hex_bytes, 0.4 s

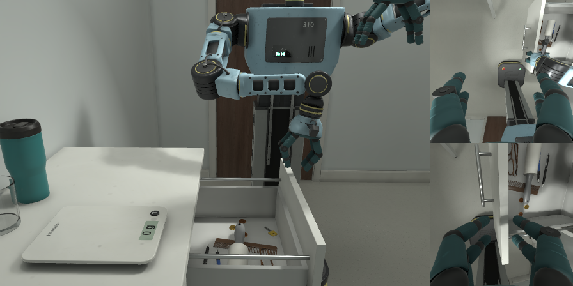R 224 367 846, -19 98 -5, -98 -19 5, 36, tips 19 -26 131, 19 26 131, -19 26 131, -19 -26 131. L 419 40 845, 0 100 0, -100 0 3, 112, tips 19 66 131, 19 -66 131, -19 -66 131, -19 66 131. Camera 592, 0 34 94, 100 0 0

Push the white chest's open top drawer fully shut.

6BA542B585ED8F17D9ADD8008008008008008008008008008008008007FE7F1802800800800000800800800800800800800800800800800800
